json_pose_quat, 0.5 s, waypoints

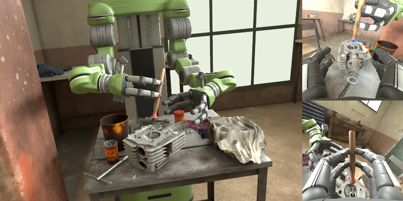R 666 -14 225, 36 92 -14, 88 -28 39, 7, tips 19 -12 146, 18 11 146, -18 11 145, -18 -12 145. L 637 57 133, 52 -83 -19, -84 -54 4, 109, tips 19 63 146, 18 -62 146, -18 -63 147, -18 63 147. Base. Camera 1329 -97 398, -95 9 -29, 12 99 -9
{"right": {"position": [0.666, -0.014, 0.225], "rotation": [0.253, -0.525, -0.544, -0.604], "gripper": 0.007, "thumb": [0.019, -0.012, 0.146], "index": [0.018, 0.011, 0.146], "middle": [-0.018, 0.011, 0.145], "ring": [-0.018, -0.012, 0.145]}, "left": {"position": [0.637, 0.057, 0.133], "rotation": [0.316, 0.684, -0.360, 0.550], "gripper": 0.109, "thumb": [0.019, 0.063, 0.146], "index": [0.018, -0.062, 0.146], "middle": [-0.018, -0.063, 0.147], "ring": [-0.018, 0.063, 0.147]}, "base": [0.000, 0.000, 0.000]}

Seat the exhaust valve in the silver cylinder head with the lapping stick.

{"right": {"position": [0.668, -0.017, 0.216], "rotation": [0.253, -0.524, -0.544, -0.604], "gripper": 0.000, "thumb": [0.019, 0.013, 0.132], "index": [0.017, -0.025, 0.122], "middle": [-0.019, -0.023, 0.124], "ring": [-0.019, 0.024, 0.122]}, "left": {"gripper": 0.110, "index": [0.018, -0.063, 0.146], "middle": [-0.018, -0.063, 0.146], "ring": [-0.018, 0.063, 0.146]}}
